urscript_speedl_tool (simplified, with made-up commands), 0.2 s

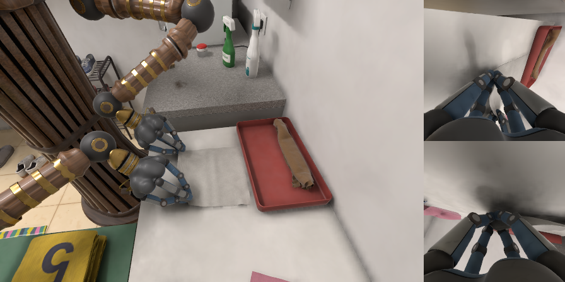R -117 567 291, 69 70 -15, 51 -33 80, 0, tips 0 -8 180, 11 -1 181, 0 11 181, -12 5 183. L -154 568 493, 68 73 -3, 48 -41 78, 0, tips 0 8 183, 11 -1 184, 1 -10 182, -11 -1 181. Base. Camera 1419, -4 74 68, 100 5 0

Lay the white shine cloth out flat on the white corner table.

right: speedl(in_tool([0.016, -0.018, -0.023, 0.00, 0.00, 0.00]), a=5)
right: rq_move(255)
right: set_thumb([0.000, 0.000, 0.000])
right: set_index([0.000, 0.000, 0.000])
right: set_middle([0.000, 0.000, 0.000])
right: set_ring([0.000, 0.000, 0.000])
left: speedl(in_tool([0.019, -0.017, -0.020, 0.00, 0.00, 0.00]), a=5)
left: rq_move(255)
left: set_thumb([0.000, 0.000, 0.000])
left: set_index([0.000, 0.000, 0.000])
left: set_middle([0.000, 0.000, 0.000])
left: set_ring([0.000, 0.000, 0.000])
set_base([0.000, 0.000, 0.00])
